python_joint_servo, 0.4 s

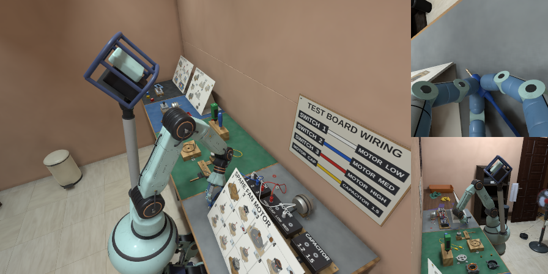R joints -17 16 121 -23 73 -13, 242 -6 19, -48 -49 -73, 51 52 -68, 7, tips 0 -9 142, 12 3 144, -12 3 144. Torso joints 157. Base. Camera 101 -639 899, 18 78 -59, 95 -29 -9
arm.servo_j([-0.294, 0.282, 2.119, -0.400, 1.276, -0.220])
arm.gripper.move(0.007)
arm.move_thumb(0.000, -0.009, 0.142)
arm.move_index(0.012, 0.003, 0.144)
arm.move_middle(-0.012, 0.003, 0.144)
torso.move(0.157)
base.move(0.000, 0.000, 0.000)

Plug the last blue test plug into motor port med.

arm.servo_j([-0.298, 0.227, 2.110, -0.391, 1.337, -0.243])
arm.gripper.move(0.000)
arm.move_thumb(0.000, -0.008, 0.142)
arm.move_index(-0.001, 0.000, 0.137)
arm.move_middle(0.001, 0.000, 0.137)
